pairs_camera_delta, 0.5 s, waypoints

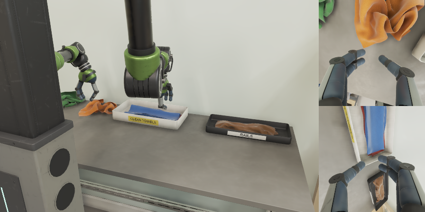R 32 -17 1203, 22 58 79, 31 -81 50, 30, tips 0 -24 145, 12 22 147, -12 23 147. L -371 -45 1359, -14 90 41, 96 22 -15, 31, tips 0 25 146, 12 -23 147, -12 -23 147. Base. Camera 566, 0 -93 -37

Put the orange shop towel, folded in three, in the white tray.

R: position x=+0 y=+0 z=+0 grip=+1 thumb thumb_x=+0 thumb_y=+0 thumb_z=+0 index index_x=+0 index_y=+0 index_z=+0 middle middle_x=+0 middle_y=+0 middle_z=+0 | L: position x=-30 y=+53 z=+51 rotation rx=-0.5 ry=-26.3 rz=-18.0 grip=+1 thumb thumb_x=+0 thumb_y=+0 thumb_z=+0 index index_x=+0 index_y=+0 index_z=+0 middle middle_x=+0 middle_y=+0 middle_z=+0 | base forward=+0 left=+0 turn_left=+0.0
